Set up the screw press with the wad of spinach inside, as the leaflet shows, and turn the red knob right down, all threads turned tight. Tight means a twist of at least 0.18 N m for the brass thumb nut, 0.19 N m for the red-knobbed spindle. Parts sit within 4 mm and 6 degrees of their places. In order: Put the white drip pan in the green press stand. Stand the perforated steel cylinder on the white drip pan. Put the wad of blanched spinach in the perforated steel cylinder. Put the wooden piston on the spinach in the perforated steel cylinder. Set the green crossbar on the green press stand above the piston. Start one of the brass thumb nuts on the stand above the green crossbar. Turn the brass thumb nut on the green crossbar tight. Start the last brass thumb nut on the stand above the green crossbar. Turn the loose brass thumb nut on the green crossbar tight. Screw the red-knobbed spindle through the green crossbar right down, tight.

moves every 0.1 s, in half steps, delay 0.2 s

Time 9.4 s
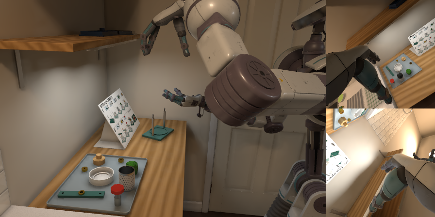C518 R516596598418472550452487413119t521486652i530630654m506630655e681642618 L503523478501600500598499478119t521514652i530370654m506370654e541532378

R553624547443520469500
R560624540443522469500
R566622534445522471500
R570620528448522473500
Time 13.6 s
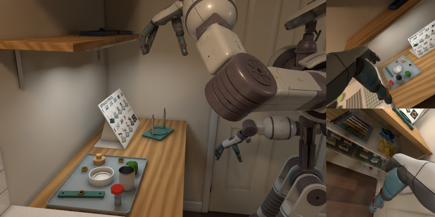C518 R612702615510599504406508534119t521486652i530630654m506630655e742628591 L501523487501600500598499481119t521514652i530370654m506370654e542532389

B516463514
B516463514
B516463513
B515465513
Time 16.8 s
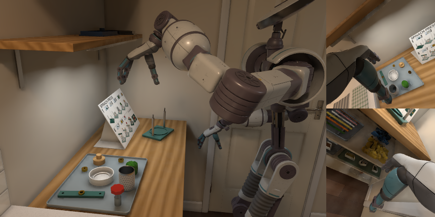C518 R590702653510599505403508524119t521486652i530630654m506630655e723628641 L474564512501600499599499489119t521514652i530370654m506370654e550548412

L442620490e504550501
L441622492502502501500e499550504
L442620493e497548508
L443620491e495546511
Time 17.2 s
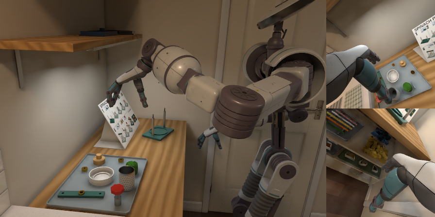C518 R590702653509599505403508524119t521486652i530630654m506630655e723628641 L462589510501600500599499489119t521514652i530370654m506370654e551558413

L443618491501500503500e494546516
L443618491501502503500e492548519
L442620493e490548522
L441620492e487548527
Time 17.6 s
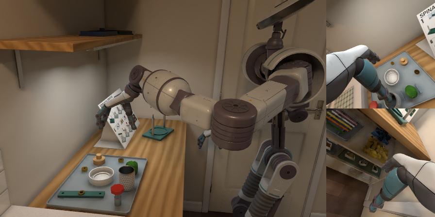C518 R590702653509599505403508524119t521486652i530630654m506630655e723628641 L450614508501600500599499488119t521514652i530370654m506370654e549568416

L443616491e487546530
L448610492e488544533
L460598495501502503500e490540529
L473586497e494536523
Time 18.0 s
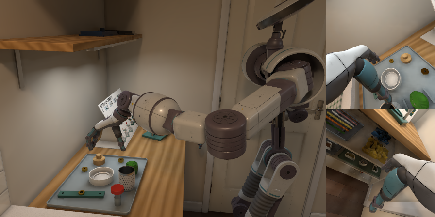C518 R590702653509599505403508524119t521486652i530630654m506630655e723628641 L439639506501600500599499487119t521514652i530370654m506370654e546578422

L487568498e497528515
L494548501
L500526500
L500510500
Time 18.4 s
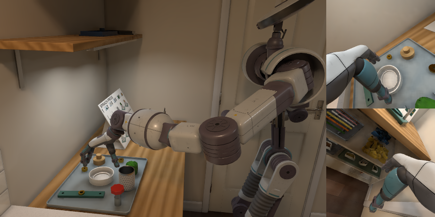C518 R590702653510599505403508524119t521486652i530630654m506630655e723628641 L434656505501600500599499486119t521514652i530370654m506370654e545584426

L498500499
hold
L500502500
L499508504
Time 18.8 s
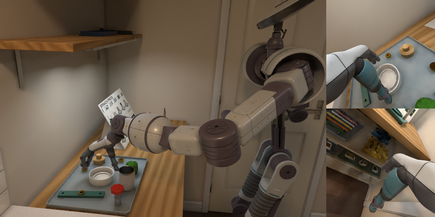C518 R590702653509599505403508524119t521486652i530630654m506630655e723628641 L434658505500600500599500486119t521514652i530370654m506370654e546585426

L500518507
L500532507
L501538503
L502538501
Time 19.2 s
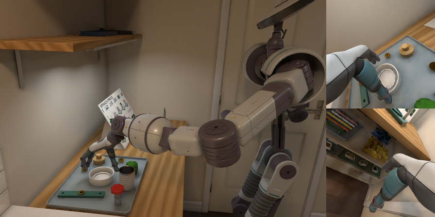C518 R590702653509599505403508524119t521486652i530630654m506630655e723628641 L434661506500600500599500486119t521514652i530370654m506370654e545586427

L499530502
L499518502
hold
hold
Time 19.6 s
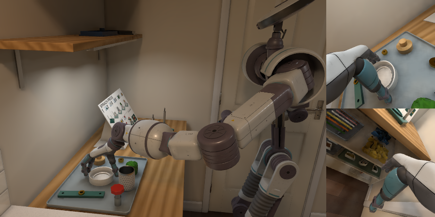C518 R590702653509599505403508524119t521486652i530630654m506630655e723628641 L434668507500600500599500486119t521514652i530370654m506370654e545589429

hold
Lt500499500i500501500m500501500
Lt500496501i500504501m500505500
Lt500493501i500507501m500508500
Lt500492501i500507501m500510500
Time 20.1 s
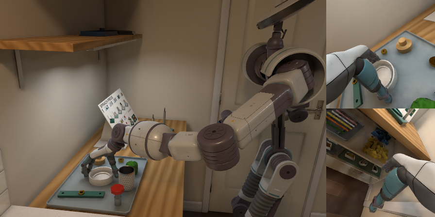C518 R590702653509599505403508524119t521486652i530630654m506630655e723628641 L434668507500600500599500487119t522513652i530372654m506370654e546590429

Lt500493500i500505500m500505500
Lt500493501m500501500
L500498500t500480503i500511502m500505500
Lt500467503i499520503m500511500
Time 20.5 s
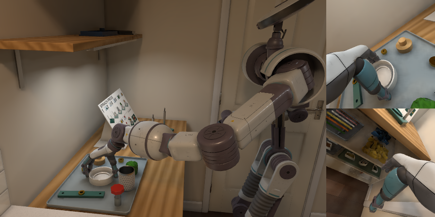C518 R590702653509599505403508524119t521486652i530630654m506630655e723628641 L434668507500600500599500487109t522507652i530378654m506378654e546590429

Lt501463502i499524503m500513500
L500496500t501463500i499525502m500515500
L500482500
L502466501500502500500
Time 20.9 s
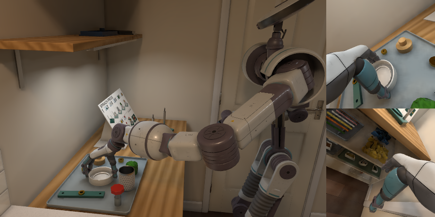C518 R590702653509599505403508524119t521486652i530630654m506630655e723628641 L434668507500600500599500487106t521504654i530378655m506378654e546589429

L507452514500504500500t501463501e496476492
L517446533500508500500e492474494
L529448565500510500500e487482506
L544458589498510499500e484494516
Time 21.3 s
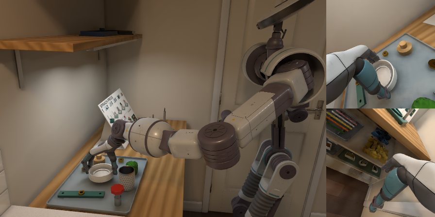C518 R590702653509599505403508524119t521486652i530630654m506630655e723628641 L435661509500600500599500485106t521504653i530379655m505378654e545585427

L550460608500512500500e479498527
L554458613500512500500e476498532
L556458614500512500500e472498539
L558458615499512497500e467498545
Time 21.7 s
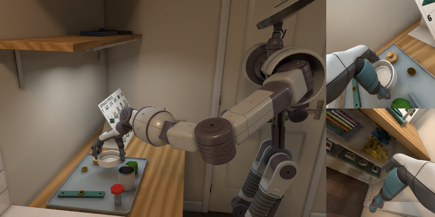C518 R590702653509599505403508524119t521486652i530630654m506630655e723628641 L444651528500600500597501477106t521504653i530379655m505378654e541584432

L553456615500512500500e465496549
L553454615500512500500e465496556
L556460614501512498500e464498560
L553454615501512498500t503463501e464494565
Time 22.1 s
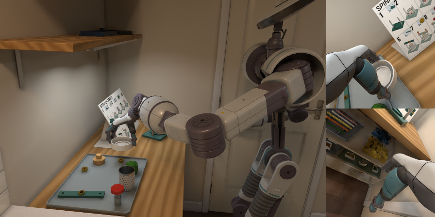C518 R590702653509599505403508524119t521486652i530630654m506630655e723628641 L456643552499600500595501468106t521504653i530379655m505378654e534584442

L556458614500514500500e464494572
L556456614500514500500e463492577
L555456616500512500500e466490580
L553458615501512498500e467488586
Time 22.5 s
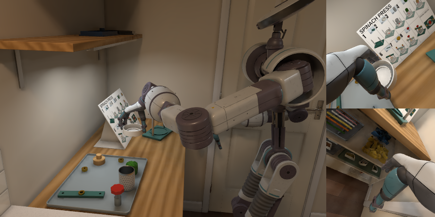C518 R590702653509599505403508524119t521486652i530630654m506630655e723628641 L467634576500600500591500460106t522504653i530379655m505378654e526583457

L554456613500512500500e470486591
L554458613500512500500e474486593
L558458615500512500500e476484597
L556458614500512500500e479482599
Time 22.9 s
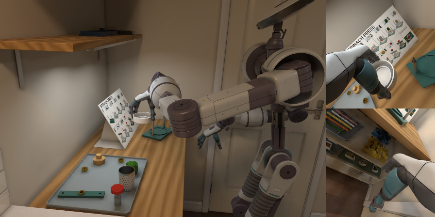C518 R590702653510599505403508524119t521486652i530630654m506630655e723628641 L479625600500600500588500452106t522504653i530379655m505378654e520580476

L556456614500512500500e484480603
L554464613500512500500e490482601
L552494609502514501500e499496595
L546534596502516501500e507516579
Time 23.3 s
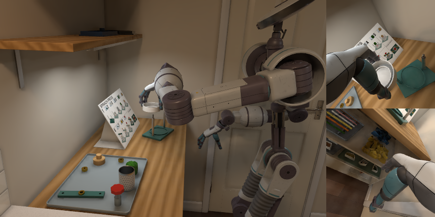C518 R590702653510599505403508524119t521486652i530630654m506630655e723628640 L490616625500600499583500444106t522504653i530379655m505378654e517576498

L529580560501516498500e513542545
L512612525503512499500e517558511
L499630502502510501500e520568492
L498624496502508501500e521564490
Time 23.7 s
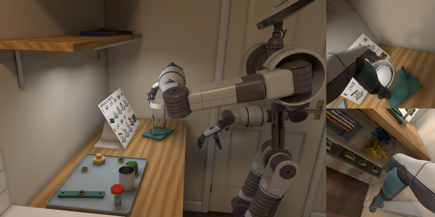C518 R590702653510599505403508524119t521486652i530630654m506630655e723628641 L499626642500600499577499436106t522504653i530379655m505378654e519583509

L498608496e520554492
L499592497e519546493
L499570497t500463501m501514500e517534497
L499550497
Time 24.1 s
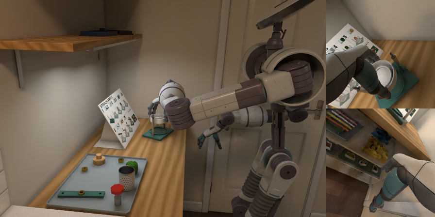C518 R590702653510599505403508524119t521486652i530630654m506630655e723628641 L499650642500600500574500432106t522505653i530379655m505378654e523594508

L499526497
hold
hold
hold
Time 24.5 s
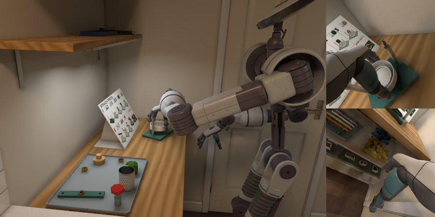C518 R590702653509599505403508524119t521486652i530630654m506630655e723628641 L499659642500600500574500432106t521504653i530379655m506378654e525598508

L502512501
L504522501
L504522501
L502514501
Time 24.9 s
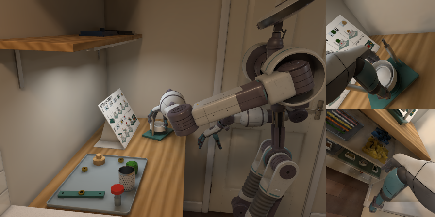C518 R590702653509599505403508524119t521486652i530630654m506630655e723628641 L499661642500600500574500432106t521505653i530379655m506378654e525599508

L500512500
L500512500
L500506500
hold
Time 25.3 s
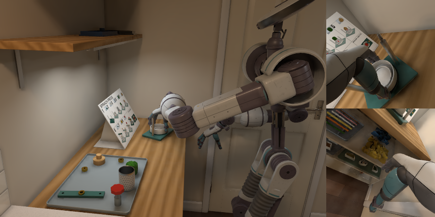C518 R590702653509599505403508524119t521486652i530630654m506630655e723628641 L499665642500600500574500432106t521505653i530379655m506378654e526601508

hold
Lt501481502i499512502m500507500
Lt501500500i500501500m500501500
Lt500501500i500499500m500499500
L498500499
L498486499i500499500m500499500
